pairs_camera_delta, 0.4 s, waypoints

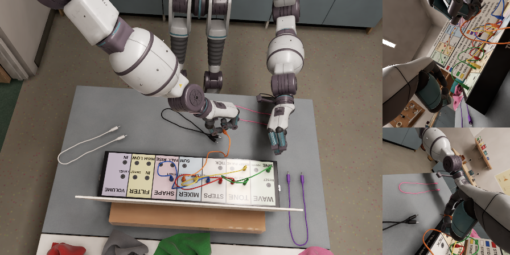R 116 14 1155, 13 67 73, 95 -30 12, 0, tips 24 43 134, 29 66 136, 9 55 79. L 313 90 1147, 20 96 18, 42 -25 87, 0, tips 24 -46 133, 27 -71 135, 9 -54 93. Base. Camera 1194, 3 -43 -90

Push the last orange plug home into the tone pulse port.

R: position x=-20 y=-50 z=+31 rotation rx=+18.2 ry=-7.2 rz=+2.8 grip=+1 thumb thumb_x=+2 thumb_y=+10 thumb_z=-5 index index_x=+0 index_y=-10 index_z=-6 middle middle_x=+0 middle_y=+0 middle_z=+0 | L: position x=+0 y=+0 z=+0 rotation rx=+0.1 ry=+0.0 rz=+0.1 thumb thumb_x=-1 thumb_y=+0 thumb_z=+1 index index_x=+0 index_y=+0 index_z=+0 middle middle_x=+0 middle_y=+0 middle_z=+0 | base forward=+0 left=+0 turn_left=+0.0
